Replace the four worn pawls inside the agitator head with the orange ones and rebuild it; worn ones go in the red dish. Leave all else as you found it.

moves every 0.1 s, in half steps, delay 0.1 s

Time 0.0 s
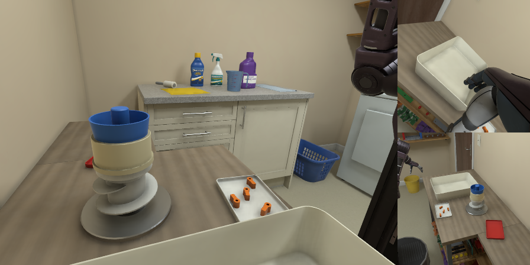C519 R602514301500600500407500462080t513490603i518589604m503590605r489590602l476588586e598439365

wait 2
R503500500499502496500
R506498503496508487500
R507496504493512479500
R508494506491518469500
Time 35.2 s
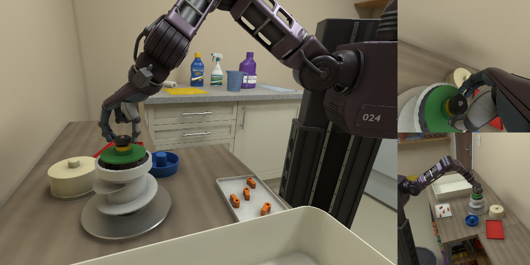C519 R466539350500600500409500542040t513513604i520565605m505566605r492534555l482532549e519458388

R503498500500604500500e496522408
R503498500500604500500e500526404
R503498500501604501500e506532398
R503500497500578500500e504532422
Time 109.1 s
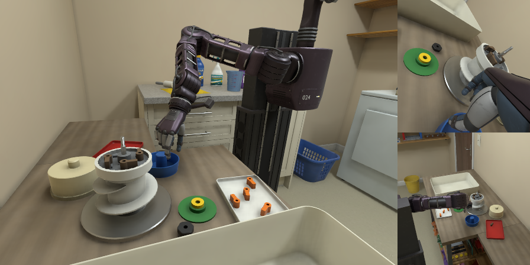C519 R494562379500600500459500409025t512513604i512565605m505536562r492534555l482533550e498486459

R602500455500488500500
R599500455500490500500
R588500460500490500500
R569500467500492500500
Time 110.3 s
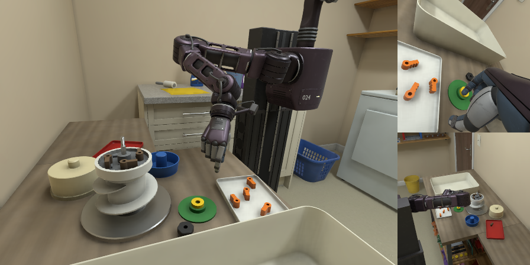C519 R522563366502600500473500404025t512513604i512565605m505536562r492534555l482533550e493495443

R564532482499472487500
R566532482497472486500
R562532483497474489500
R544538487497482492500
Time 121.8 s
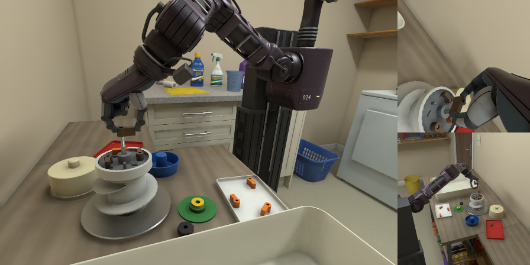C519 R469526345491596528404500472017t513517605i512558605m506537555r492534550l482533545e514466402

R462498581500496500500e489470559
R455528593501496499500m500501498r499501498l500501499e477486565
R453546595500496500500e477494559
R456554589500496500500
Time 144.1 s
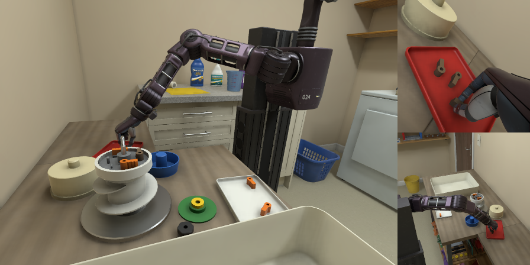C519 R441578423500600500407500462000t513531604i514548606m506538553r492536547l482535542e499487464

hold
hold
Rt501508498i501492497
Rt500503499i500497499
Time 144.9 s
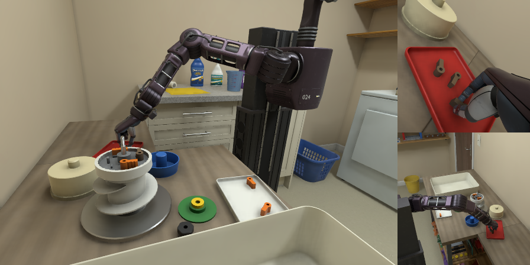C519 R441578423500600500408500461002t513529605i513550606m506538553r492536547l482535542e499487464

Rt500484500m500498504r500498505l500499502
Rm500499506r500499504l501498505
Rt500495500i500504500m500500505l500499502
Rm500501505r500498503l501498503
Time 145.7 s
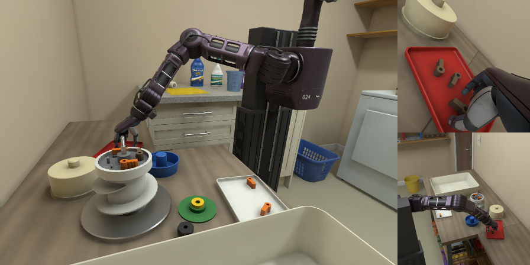C519 R441578423500600500408500461026t513513604i513566605m506537562r492533554l483532548e499487464

R510452496r500501501
R523442486501498501500
R540446472503496500500l500500501
R564462456504492501500
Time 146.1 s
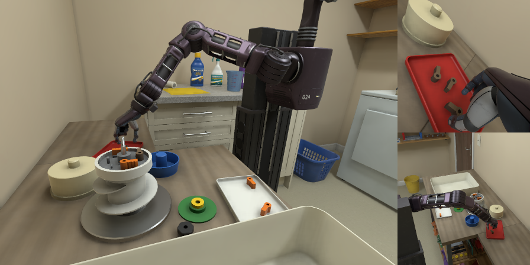C519 R445567420499600501408500460026t513513604i513566605m506537562r492534555l482532549e502477463

R582476441504488501500
R592482433506488503500
R595484431506488503500
R597486431506488503500
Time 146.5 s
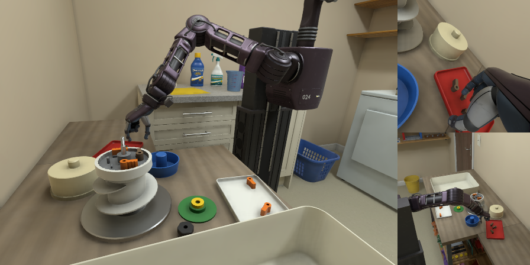C519 R459564410498600504411500454026t513513604i513566605m506537562r492534555l482532550e503475465

R596488432506486503500
R595492433506486503500
R595498431504488501500
R595502431504488501500
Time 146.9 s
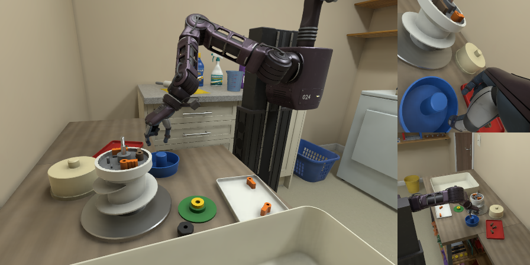C519 R479562396494600508416500446026t513513604i513566605m506537562r492534555l482532550e501476457

R597506431504488504500
R597510431504486504500
R595512431504488504500e481530402
R595512431504488504500e493520385
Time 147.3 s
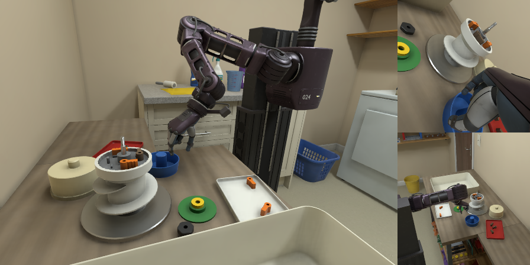C519 R498563382491599510421499439026t513513604i513566605m506537562r492534555l482532550e496481440

R595512433504488504500e504518380
R582510443506488503500e508522398
R569510453504490501500e510526419
R558506459501492501500e517516426
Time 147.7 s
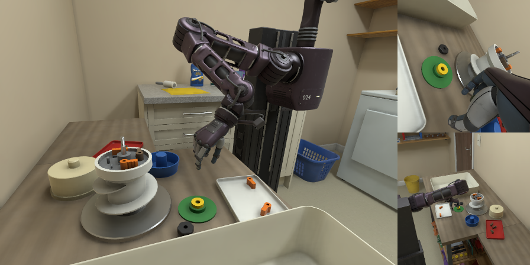C519 R515565370488598513426500433026t513513604i513566605m506537562r492534555l482532550e498486419

R554506460501494501500e527502422
R554506460503494503500e535490419
R555508462503492503500e540488424
R555508462503492503500e545488426
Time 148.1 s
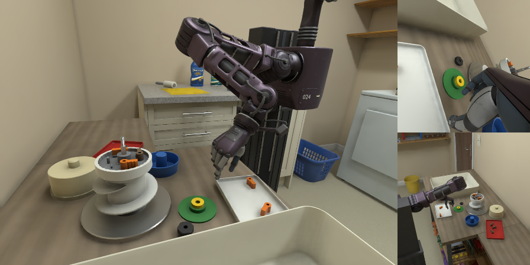C519 R526567362485598514429500430026t513513604i513566605m506537562r492534555l482532550e504486403

R561506459501492501500e552488425
R565506455501492501500e565484421
R568508455501490501500e578472422
R566508456503490503500e592462425
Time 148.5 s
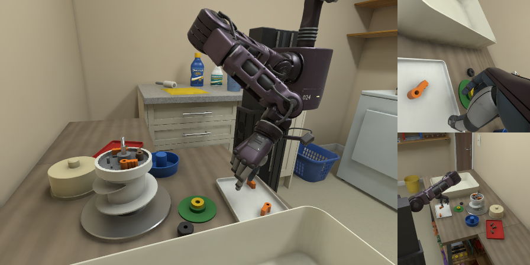C519 R537568353483597515433500426026t513513604i513566605m506537562r492534555l482532550e517481387

R554508466501492501500e582466443
R530504482
hold
R500498503
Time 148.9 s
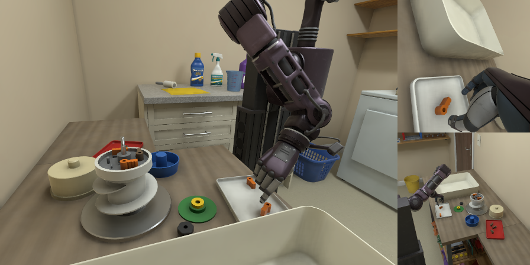C519 R546570347481597515436499423026t513513604i513566605m506537562r492534555l482532550e528477380

hold
hold
hold
R501520501501498501500e516504487
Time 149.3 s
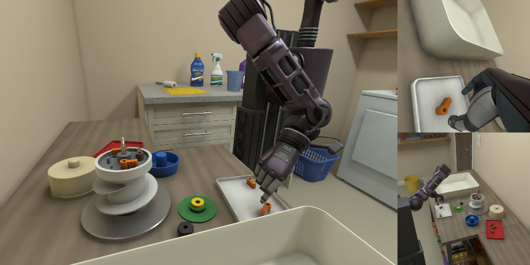C519 R546570347481597515436500423026t513513604i513566605m506537562r492534555l482532550e528477380

R503542500e532510473
R503546500500498500500e528516475
R503532500e513516484
R500516503
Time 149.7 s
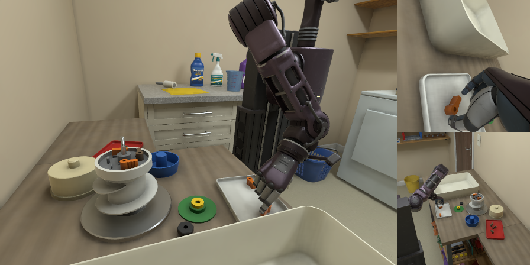C519 R546578347481597515437500422026t513513604i513566605m506537562r492534555l482532550e533480375

hold
R501500501
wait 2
Rt500505500i500495500
hold
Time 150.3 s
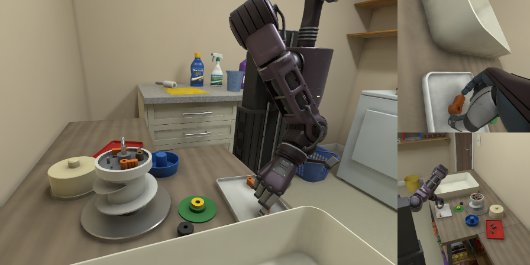C519 R546578347481597515437500422025t513513604i513565605m506537562r492534555l482532550e534481375

Rt500505500i500495500
Rt500504500i500495500
Rt500504500i500495500
Rt500502500i500498500
Rt500506499i501494499m500500499r500500499l500501499
Rt501510498i502490498m500500497r500500497l501500498
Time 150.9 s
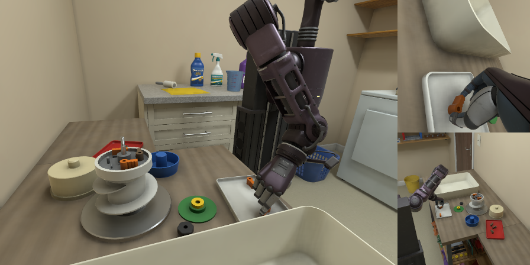C519 R546578347481597515437500422019t513517605i512561606m506537562r492534555l482532550e534481375

R500488500
R500468500t501511498i501488498m500500497l501500498
R496454501m500500497r500500498l500500498
R489452503i501489497r500500498l500500498
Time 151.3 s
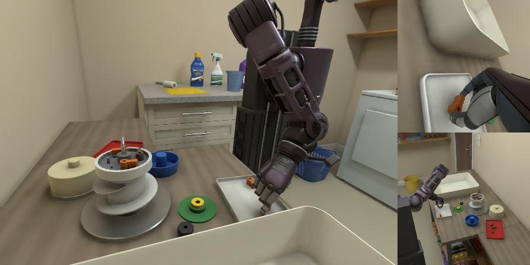C519 R546573347481597515437500422017t513518604i513559606m506537558r492534552l483533547e532477378

R473450501500494500500t501511498m500500497r500500498l500500498
R453446499500484500500e451462561
R432446500500474500500m500500498r499500498l500501498e445458578
R415444500501470501500m500500498r499500498e449452588
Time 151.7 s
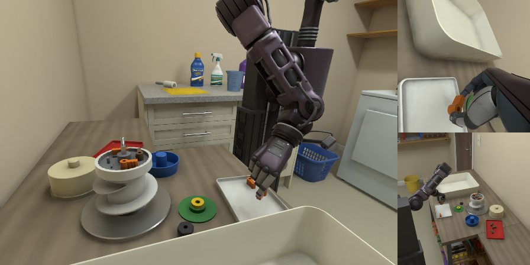C519 R539564347480597514443500418017t513518605i513559605m506537555r492534551l483533545e522470389

R404444500501468501500e463446591
R401444500499468501500m500501498r500501498l500501499e482444583
R400446499499468501500
R398446500501468501500
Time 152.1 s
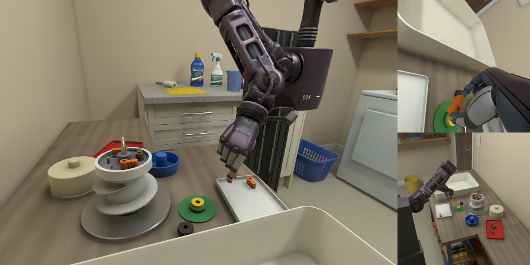C519 R517552346478597508466500406018t513518605i513559605m506538553r492534548l482534544e517458407

R398446500501468501500
R400446499500468500500
R401446497499468501500
R401444494499468501500
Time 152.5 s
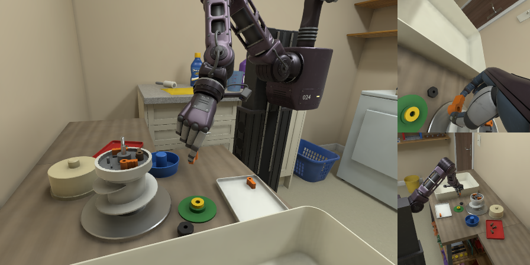C519 R498542346476597504485500401018t513518605i513559605m506538553r492535548l482534543e523450412

R402444496500468500500e527500459
R401444497500468500500e497520469
R400456499500468500500
R397470499500466500500
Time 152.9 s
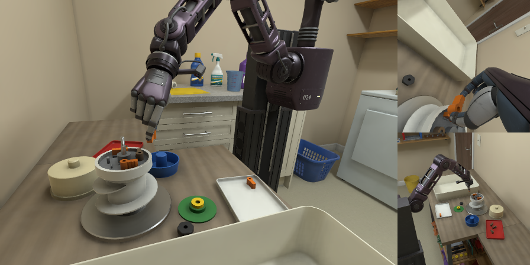C519 R477531345476597498508500400018t513518605i513559605m506538553r492535548l482534543e524453405

R409496500500470500500
R435522500500478500500
R463530500499488501500
hold
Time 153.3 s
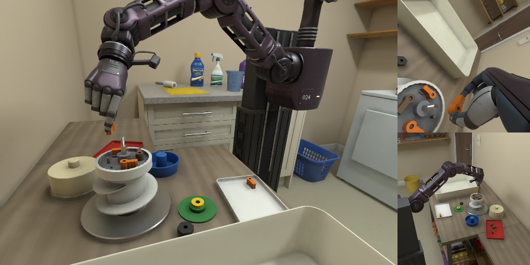C519 R460532344477597494526500403018t513518605i513559605m506538553r492535548l482534543e513466404

R500502500
hold
hold
hold
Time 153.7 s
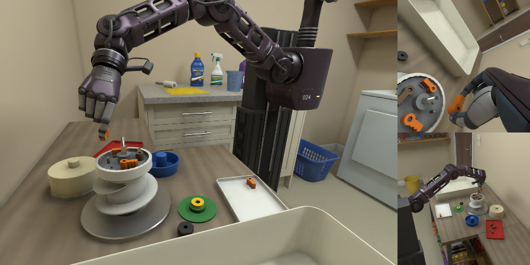C519 R459533344476597493527500404018t513518605i513559605m506538553r492535548l482534543e513467404

hold
R503520500501498499500
R503540500
R503550500503500500500
R501542501
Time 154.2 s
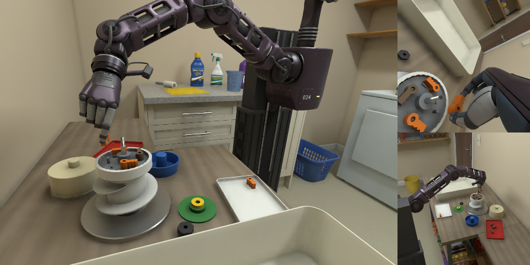C519 R459539344477597494528501404018t513518605i513559605m506538553r492535548l482534543e511470403

R501534501
R503524500
R503520500
R504516501
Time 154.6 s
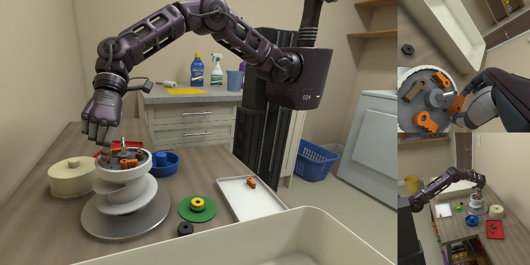C519 R459545344477597495527501404018t513518605i513559605m506538553r492535548l482534543e509473403

R504514501
R503512500
R503508500
R501504501
